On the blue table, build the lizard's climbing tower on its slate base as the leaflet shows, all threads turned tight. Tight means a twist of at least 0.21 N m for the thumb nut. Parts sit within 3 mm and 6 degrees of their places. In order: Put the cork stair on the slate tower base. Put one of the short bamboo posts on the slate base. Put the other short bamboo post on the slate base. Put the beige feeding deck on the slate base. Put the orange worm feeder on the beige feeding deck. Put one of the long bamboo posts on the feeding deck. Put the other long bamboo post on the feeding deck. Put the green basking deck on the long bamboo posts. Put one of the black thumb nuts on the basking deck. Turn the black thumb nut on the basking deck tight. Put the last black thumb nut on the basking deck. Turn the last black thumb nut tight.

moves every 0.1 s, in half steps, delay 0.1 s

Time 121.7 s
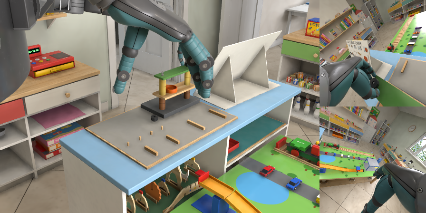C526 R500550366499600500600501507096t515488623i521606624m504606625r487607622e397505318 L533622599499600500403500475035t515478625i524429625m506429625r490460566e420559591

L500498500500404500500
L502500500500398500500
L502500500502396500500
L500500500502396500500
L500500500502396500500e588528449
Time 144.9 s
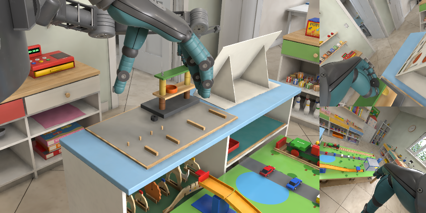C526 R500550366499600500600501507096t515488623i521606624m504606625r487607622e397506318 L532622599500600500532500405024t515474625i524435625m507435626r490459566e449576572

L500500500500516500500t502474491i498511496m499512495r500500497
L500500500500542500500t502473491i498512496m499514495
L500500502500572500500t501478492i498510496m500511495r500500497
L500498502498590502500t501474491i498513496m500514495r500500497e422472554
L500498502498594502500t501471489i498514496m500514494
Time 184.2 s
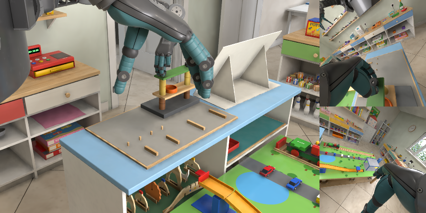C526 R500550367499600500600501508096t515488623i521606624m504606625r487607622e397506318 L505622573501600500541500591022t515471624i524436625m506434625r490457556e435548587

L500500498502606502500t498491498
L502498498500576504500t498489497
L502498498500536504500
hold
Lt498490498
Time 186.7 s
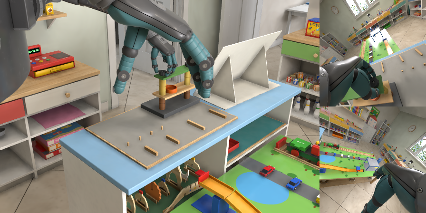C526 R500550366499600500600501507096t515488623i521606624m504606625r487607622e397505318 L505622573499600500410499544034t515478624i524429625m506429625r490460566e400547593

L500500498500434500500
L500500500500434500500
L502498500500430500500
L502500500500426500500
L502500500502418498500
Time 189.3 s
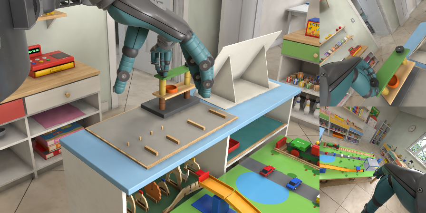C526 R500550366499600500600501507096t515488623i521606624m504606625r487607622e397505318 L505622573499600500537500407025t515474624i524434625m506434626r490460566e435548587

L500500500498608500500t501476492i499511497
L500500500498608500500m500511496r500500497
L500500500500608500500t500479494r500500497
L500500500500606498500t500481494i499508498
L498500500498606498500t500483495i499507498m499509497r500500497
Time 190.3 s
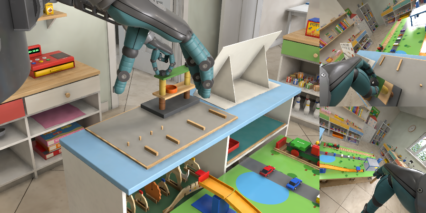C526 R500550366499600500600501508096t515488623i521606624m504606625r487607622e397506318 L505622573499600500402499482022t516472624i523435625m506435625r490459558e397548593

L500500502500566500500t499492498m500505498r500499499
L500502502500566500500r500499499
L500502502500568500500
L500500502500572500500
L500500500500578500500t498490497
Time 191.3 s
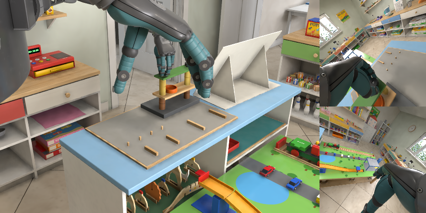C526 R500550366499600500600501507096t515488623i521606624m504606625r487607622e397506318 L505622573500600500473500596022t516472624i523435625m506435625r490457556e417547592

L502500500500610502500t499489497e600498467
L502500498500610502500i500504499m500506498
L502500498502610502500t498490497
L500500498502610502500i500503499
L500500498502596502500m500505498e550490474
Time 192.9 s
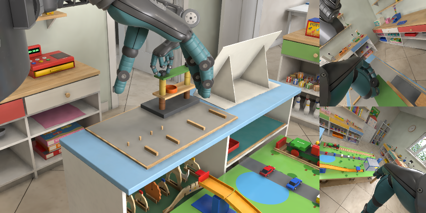C526 R500550366499600500600501507096t515488623i521606624m504606625r487607622e397505318 L505622573500600500587500548029t516476624i524432625m506432626r490457556e446547582

L498502504500394500500t499500500i500498501r500503506
L498500502500390500500t499500500r500502508
L498500500500390500500i500498500
L498500500500390500500r500500504
L500500500500390498500
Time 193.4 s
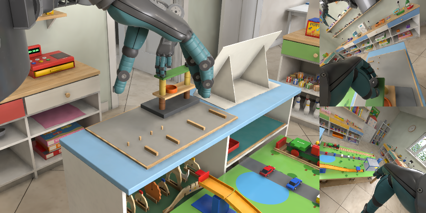C526 R500550366499600500600501507096t515488623i521606624m504606625r487607622e397505318 L505622573499600501516499599033t515477624i524429626m506429626r490460563e429548589

L500498500500392498500
L498500500500398498500r500500501
L498500500500404498500
L500498500500414498500e436500502
L500498498500426498500
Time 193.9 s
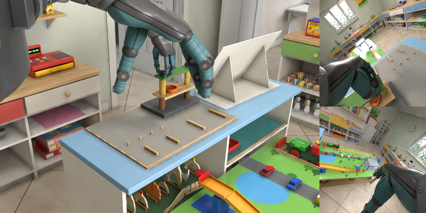C526 R500550366499600500600501507096t515488623i521606624m504606625r487607622e397505318 L505623573499600501436499577034t515477624i524429625m506429626r490460566e406547593

L500500498500434498500
Re500496500 L500498498500436498500e472502498
L500498498500436498500
L502498498500436498500
L500504500500434500500
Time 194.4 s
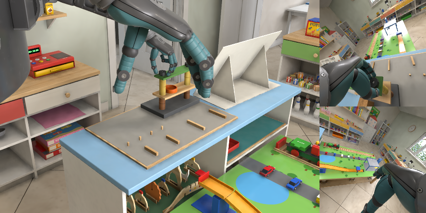C526 R500550366499600500600501507096t515488623i521606624m504606625r487607622e397506318 L505622573500600500401500516034t515477624i524429625m506429626r490460566e397547593

L502500500500428500500
L502498500500424500500
L502498500500416498500
L502500502502404498500
L502500500502394500500
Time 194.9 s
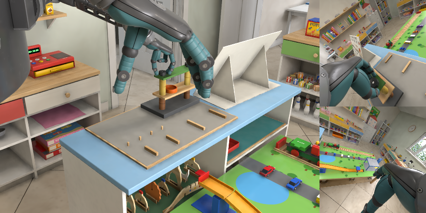C526 R500550366499600500600501507096t515488623i521606624m504606625r487607622e397506318 L505622573499600500409499459034t515477624i524429625m506429626r490460566e401547593

L502500500500390500500e604500491
L500500500500390500500
L500498502502390502500
L500500500500390504500
L500502498500390502500e586506469
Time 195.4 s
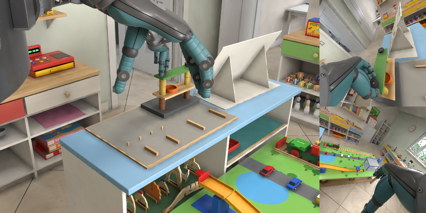C526 R500550366499600500600501507096t515488623i521606624m504606625r487607622e397506318 L505622574501600500490500400034t515477624i524429625m506429626r490460566e425548590

L498502498500410502500
L498500498500452502500
hold
hold
hold
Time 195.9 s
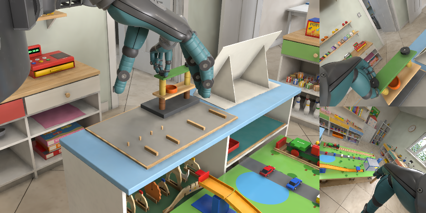C526 R500550366499600500600501507096t515488623i521606624m504606625r487607622e397506318 L505622573500600500549500413034t515477624i524429625m506429626r490460566e438549586

L502500500500504500500t500495500i500510500m500506500
L500500498500508500500
L500500498500510500500t500495500i500505500m500506500
L500500500500516500500t500496500m500505500
L500500500500550500500t501488497i499506498m500506498r500500499
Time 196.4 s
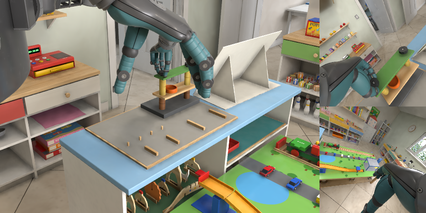C526 R500550366499600500600501507096t515488623i521606624m504606625r487607622e397506318 L505622573500600500545500411025t515474625i524435626m506434626r490460566e437549586

L500500500500586500500t502477492i498513496m499511495r500500497
L500500500500606500500t502477492i498513496
L500500500500610502500t501476491i498513496m499512494r500500497
L500500500500610500500t501474490i498514495m500513494r500500497
L500500500498610500500t502472489i497515495m500514494
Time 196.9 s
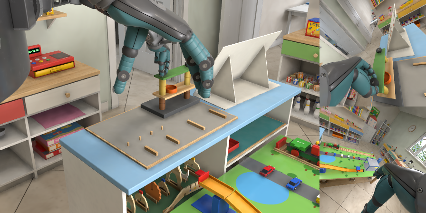C526 R500550366499600500600501508096t515488623i521606624m504606625r487607622e397506318 L505622573499600500464500407020t516471624i524437625m505436625r490460563e422548591

L498500500498608500500i497514495m500513494r500500497
L498500500498606500500t502474490r500499497
L498500500498594498500t501475491i498513496m500512495
L500500502498580498500t501476491r500499497e456500496
L500500502498572500500t501477492i498512496m500511495r500499498
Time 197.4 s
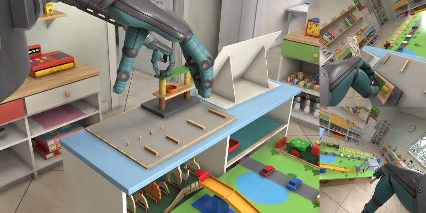C526 R500550366499600500600501507096t515488623i521606624m504606625r487607622e397506318 L505623573499600500404499471020t516471624i524437625m506435625r490459558e400547593

L500500502498568500500
L500500502500566500500t501478492r500499499
L500500502500564500500
L500500502500566500500
L500500502500568500500
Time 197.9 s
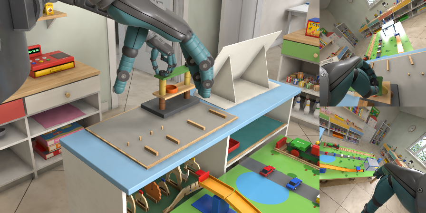C526 R500550366499600500600501507096t515488623i521606624m504606625r487607622e397506318 L505623573499600500403499526021t515472624i523437625m506436625r490457556e397547593

L502500502500570500500
L502500502500576502500
L502500502500590502500e570500500
L502500502500602502500t500476492r500499500
L502500502500608500500e600498487
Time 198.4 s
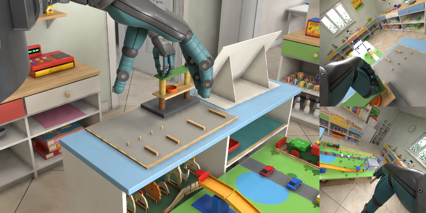C526 R500550366499600500600501507096t515488623i521606624m504606625r487607622e397506318 L505622573500600500449500586021t516472624i523437625m506436625r490457556e408548593

L502500500500610500500
L502498500500612502500e606496473
Re498502502 L502498500500600504500
L502498500502560502500
Lt496476491i499514496m500510496
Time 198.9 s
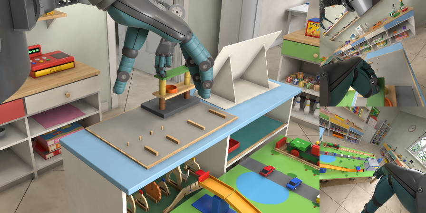C526 R500550367499600500600501508096t515488623i521606624m504606625r487607622e397506318 L505622573500600500532500595021t518471624i523436625m506436625r490456556e433547588

hold
L500498500500502502500
Lt494477491i498513495
hold
L500498498500508500500t493478492i498512496m500509496
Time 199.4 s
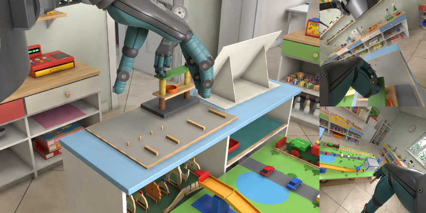C526 R500550366499600500600501507096t515488623i521606624m504606625r487607622e397505318 L505622573500600500540500592020t518472624i525436625m506436625r490456556e436547587

L500498500500528500500t494476491
L500498500500548500500
L500498498500556500500
L500498498500550500500
L500498500500530502500
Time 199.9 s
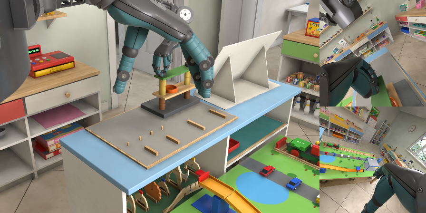C526 R500550366499600500600501507096t515488623i521606624m504606625r487607622e397505318 L505622573500600500567500574021t518472624i525436625m506436625r490456556e441547584

L498498500500512502500t493475491i497514495
hold
L498498502502502500500t496477492i498514496m500508497
hold
hold
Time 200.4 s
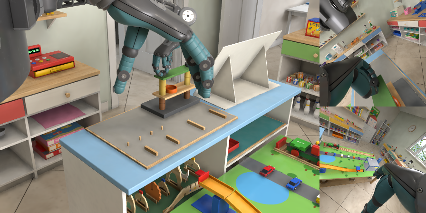C526 R500550366499600500600501507096t515488623i521606624m504606625r487607622e397505318 L506622573500600500573500568020t515471624i524435625m506437625r490456556e443547583

L498500502500524500500
L498500502500546500500t496479493i498513496m500507497
L498500502500558500500t496480493m500506497
L498500502500554500500
L498498504500536500500t496481494m500505498
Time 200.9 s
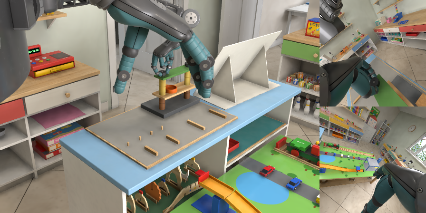C526 R500550366499600500600501507096t515488623i521606624m504606625r487607622e397505318 L506622573500600500590500543020t515471624i524435626m506438625r490456556e446547582

hold
Lt495480493
L500500504
Lt496485495i498511496m500503498
Lt498495499i499504499m500501499
Lt500501500i500499500m500499500
Lt500504500i500497500m500497500
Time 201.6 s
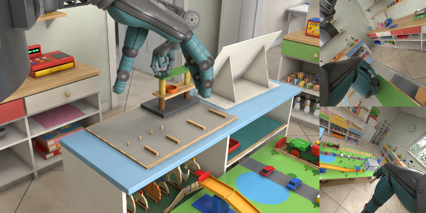C526 R500550366499600500600501507096t515488623i521606624m504606625r487607622e397505318 L505622573500600500594500533021t516472624i524434626m506438625r490456556e447547581

Lt500505500i500496500m500495500
Lt499509500i499492499m501489500r500502504
Lt499505500i499495499m501489500r500503506
Lm501493501r500503507
L500494498m500499500r500501506
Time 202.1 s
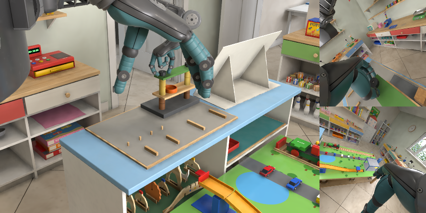C526 R500550366499600500600501507096t515488623i521606624m504606625r487607622e397505318 L505622573500600500594500533038t515480624i524426625m506427625r490458559e447547581

L500470494500498500500
L504444484500494500500i500501501m500502500
Re498500500 L512442450500482500500r500500501e500476500
L511452418500470500500
L489460418500462502500r500500501
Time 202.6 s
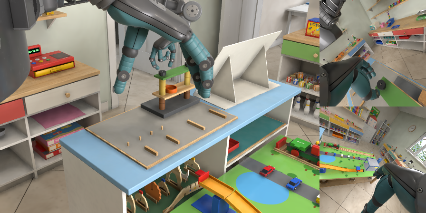C526 R500550367499600500600501508096t515488623i521606624m504606625r487607622e397505318 L506613569500600500592500538039t515480624i524427626m506427625r490460565e446544581

L460462442500460502500
L426462474498460500500
L408464495498464500500
L434478502498476500500
L474492502
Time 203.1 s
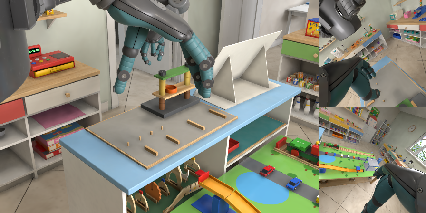C526 R500550366499600500600501508096t515488623i521606624m504606625r487607622e397505319 L494603556500600500574500567038t515480624i524427626m507427625r490460566e430543589

hold
hold
hold
hold
hold
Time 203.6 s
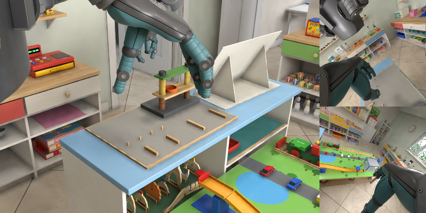C526 R500550366499600500600501507096t515488623i521606624m504606625r487607622e397505319 L490602556500600500572500570038t515480624i524427626m507427625r490460566e426543590

hold
hold
hold
hold
hold
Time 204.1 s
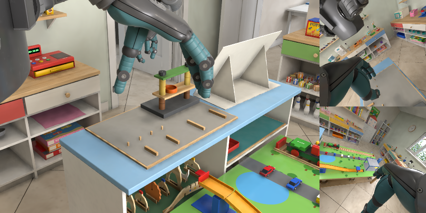C526 R500550366499600500600501507096t515488623i521606624m504606625r487607622e397505319 L491602556500600500572500570038t515480624i524427626m507427625r490460566e426543590

hold
hold
hold
hold
hold
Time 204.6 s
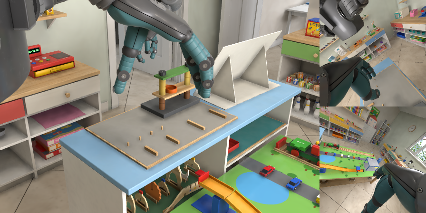C526 R500550366499600500600501507096t515488623i521606624m504606625r487607622e397505319 L491602556500600500572500570038t515480624i524427626m507427625r490460566e426543590

done
